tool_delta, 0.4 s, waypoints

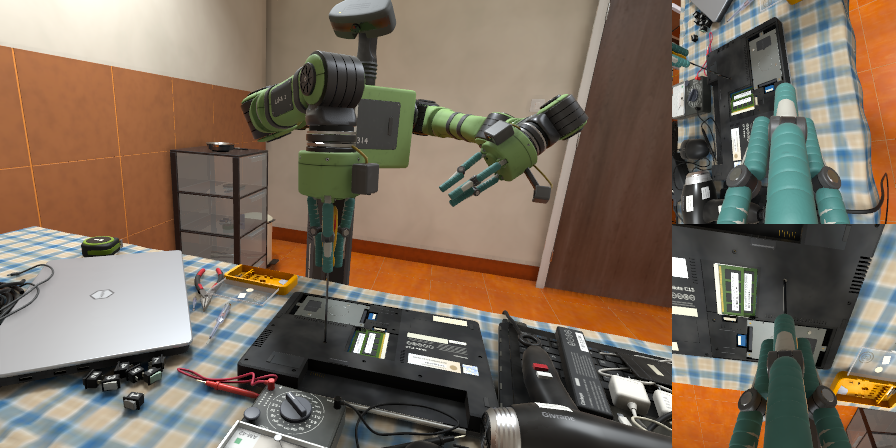R 1 186 480, 3 100 -4, -90 1 -44, 14. L 219 118 670, -78 62 -9, 4 18 98, 24. Camera 340, 2 27 96, 100 -6 0

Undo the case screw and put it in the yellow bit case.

R499504529500497501486 L499500501500499500500
